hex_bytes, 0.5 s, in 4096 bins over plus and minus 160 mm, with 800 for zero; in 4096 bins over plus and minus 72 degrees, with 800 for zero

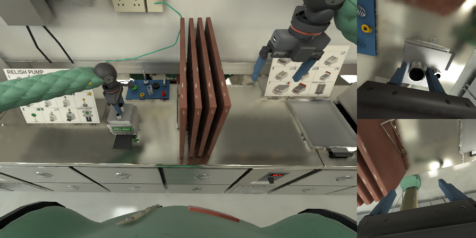R 280 304 365, 0 100 0, 100 0 -2, 110. L -294 630 521, 0 100 0, -1 0 -100, 50. Base. Camera 1650, 0 82 58, 100 0 0

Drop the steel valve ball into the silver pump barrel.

8008008008008008000007FC7FB8008008008008C0800800800
